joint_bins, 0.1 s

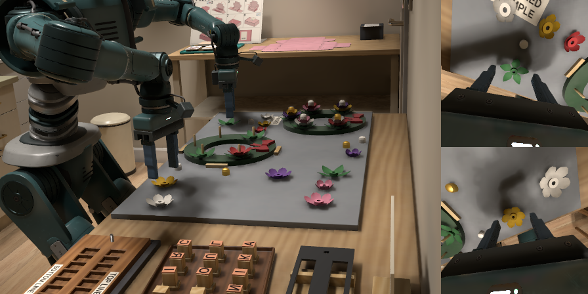R joints 90 53 -112 141 -107 76 -75, 272 -176 55, 0 0 -100, -27 -96 0, 63. L joints 59 82 -77 133 -105 80 -118, 301 314 54, 0 0 -100, 17 -98 0, 76. Torso joints 372. Base. Camera 701 -1291 453, -25 92 -29, 97 24 -7

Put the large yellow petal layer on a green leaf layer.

123 125 126 126 122 126 130 147 128 128 128 128 128 128 128 177 128 128 128 128
